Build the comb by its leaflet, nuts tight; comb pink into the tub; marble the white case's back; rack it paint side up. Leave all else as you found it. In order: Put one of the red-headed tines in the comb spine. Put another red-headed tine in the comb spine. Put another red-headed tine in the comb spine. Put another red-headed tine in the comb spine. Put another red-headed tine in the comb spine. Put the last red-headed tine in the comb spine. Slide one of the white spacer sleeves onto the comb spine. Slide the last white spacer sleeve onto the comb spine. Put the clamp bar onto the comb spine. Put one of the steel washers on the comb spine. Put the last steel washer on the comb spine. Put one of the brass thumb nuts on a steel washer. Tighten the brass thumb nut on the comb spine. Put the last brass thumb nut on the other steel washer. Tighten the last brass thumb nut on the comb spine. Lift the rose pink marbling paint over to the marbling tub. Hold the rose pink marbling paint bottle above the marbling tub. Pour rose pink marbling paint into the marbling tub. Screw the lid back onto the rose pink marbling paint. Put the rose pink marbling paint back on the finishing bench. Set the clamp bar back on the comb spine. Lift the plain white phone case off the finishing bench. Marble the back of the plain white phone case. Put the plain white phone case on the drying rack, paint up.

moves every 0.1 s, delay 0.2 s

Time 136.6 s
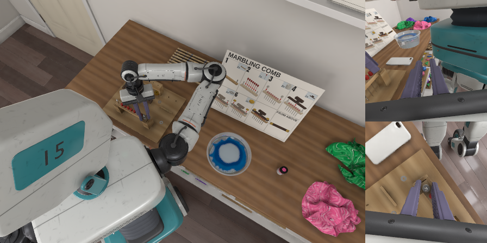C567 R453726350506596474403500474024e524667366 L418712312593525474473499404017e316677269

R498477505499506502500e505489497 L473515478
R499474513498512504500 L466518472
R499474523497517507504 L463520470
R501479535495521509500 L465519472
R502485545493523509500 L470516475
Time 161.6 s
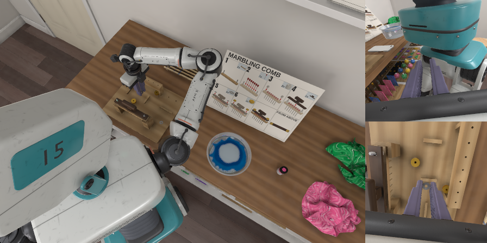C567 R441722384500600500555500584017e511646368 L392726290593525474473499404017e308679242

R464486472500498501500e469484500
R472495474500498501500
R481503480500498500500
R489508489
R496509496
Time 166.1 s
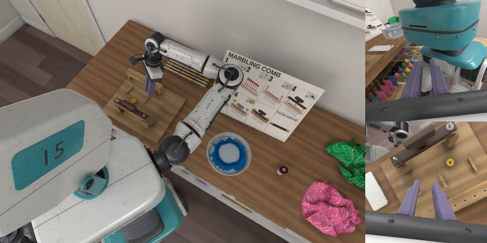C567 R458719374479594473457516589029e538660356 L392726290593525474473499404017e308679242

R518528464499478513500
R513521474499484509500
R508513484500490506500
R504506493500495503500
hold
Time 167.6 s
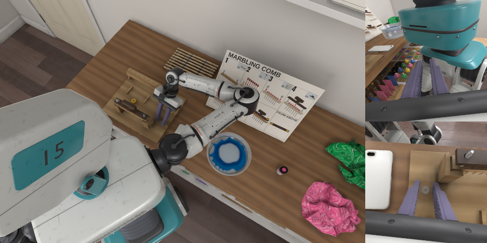C567 R468744351471587459419501559029e552669342 L392726290593525474473499404017e308679242

R500501500500500500497
hold
hold
R500501500500500500497
R500500500500501500497
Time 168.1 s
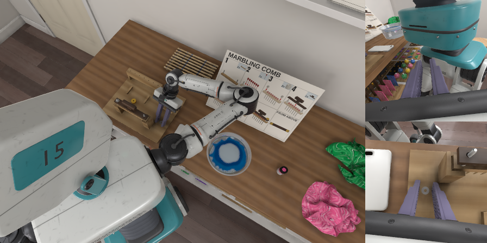C567 R468745351471587460419500559026e552669342 L392726290593525474473499404017e308679242

R500500500500501500497
R500500500500500500497
R500500500500499500497
R500500500500500500497
R500500500500500500497
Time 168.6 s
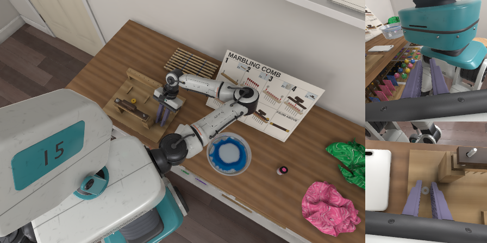C567 R468745351470587460420500560019e552669342 L392726290593525474473499404017e308679242

R500501500500500500497
hold
R500500500500500500497
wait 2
R500497500
R500492500
R500484500
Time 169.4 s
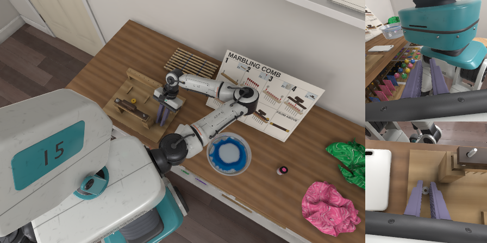C567 R468745351471587460420500559016e552669342 L392726290593525474473499404017e308679242

R500477500
R499469500
R496463499499498500500
R490460498499497500500
R484459498500496499500
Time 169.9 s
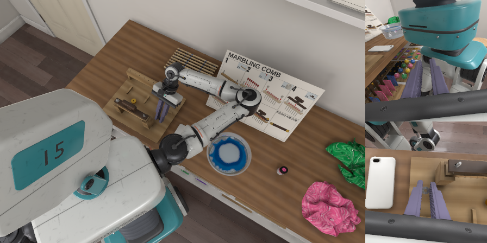C567 R468732351471587460419500559016e553669341 L392726290593525474473499404017e308679242

R476463496500495499500e480485522
R469472495499496500500
R472485496499497501500
R479497497500498501500
R488503499500499501500
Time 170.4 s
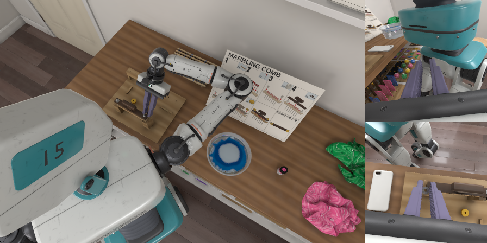C567 R456714349475587458415501553016e545663350 L392726290593525474473499404017e308679242

R495506500
R499505500
R500502500500500500500
hold
hold
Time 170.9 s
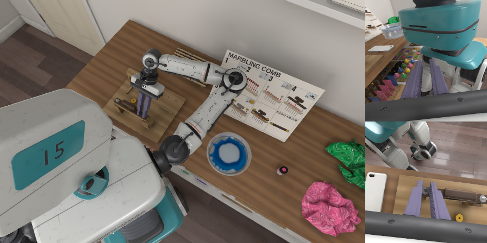C567 R451715348474587457414501552016e540661355 L392726290593525474473499404017e308679242

hold
R501501500
R501502500
R501503500
R500505500
R500507500
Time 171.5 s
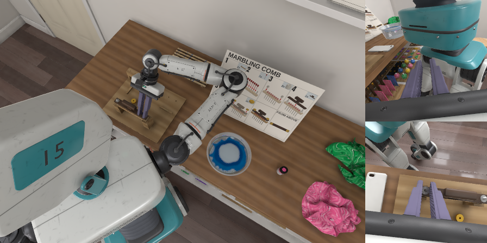C567 R452716349475587457414501552016e540661354 L392726290593525474473499404017e308679242

R500506500
R500504500
R500503500
hold
hold
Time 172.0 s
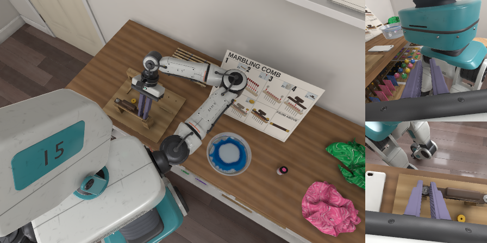C567 R452719349475587457414501552016e540662354 L392726290593525474473499404017e308679242

R500502500
R500504500500500500509
R500504500
R500503500
R500502500
hold
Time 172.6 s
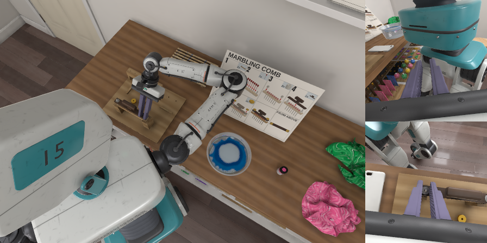C567 R452720349475587457414501552016e540662354 L392726290593525474473499404017e308679242

hold
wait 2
R500496500
R500491500
R500485500
R501480501
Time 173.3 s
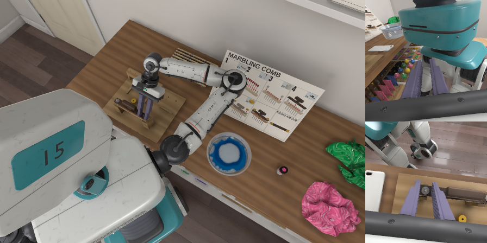C567 R452719349475587457414501552025e540662354 L392726290593525474473499404017e308679242

R505481506501500500500
R509488512501499500512
R508501520504498498500
R503513527507498496500e491494507
R490523531511496495500
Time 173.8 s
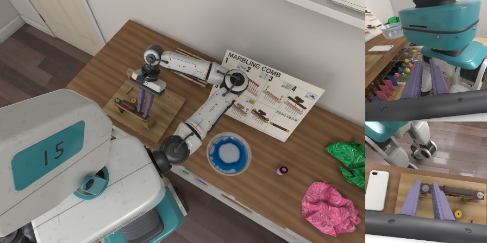C567 R454711351475587458414500551025e541661354 L392726290593525474473499404017e308679242

R479529534515495493500
R471533535517495492500
R467532535518494492500
R468530532517494492500e451494522
R471527528515495493500e456493516
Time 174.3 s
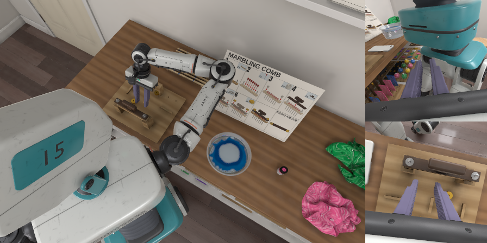C567 R447724368487596477410499545037e527658363 L392726290593525474473499404017e308679242

R479519521511497495500e468496510
R487511513507498497500e479500506
R493506506504499499500
hold
hold
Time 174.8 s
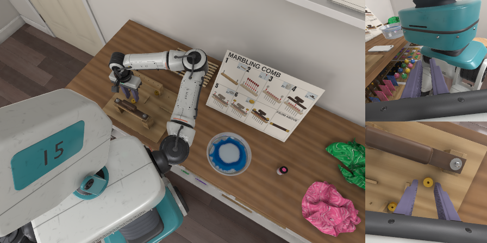C567 R434736381501600498407501537037e507656371 L392726290593525474473499404017e308679242

hold
R500503500
R500507500
R500512499500500501500
R500514500
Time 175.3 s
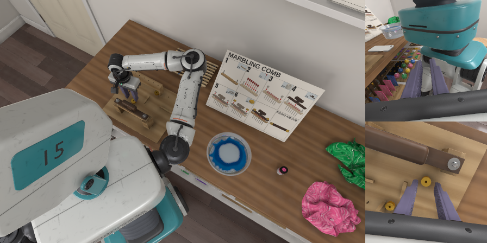C567 R433737382500600500407500537037e506656371 L392726290593525474473499404017e308679242

R500515500
R500513500
R500510500
R500507500
hold
